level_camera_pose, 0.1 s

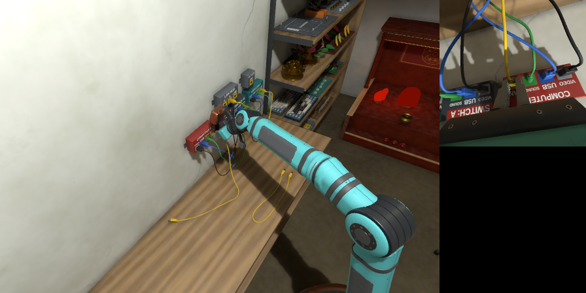R -60 773 908, -61 66 44, -59 0 -81, 14. Camera 1037, -4 68 73, 100 6 0
R485693477439566544441500419014

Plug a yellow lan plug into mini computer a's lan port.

R485693477439566544442500419027
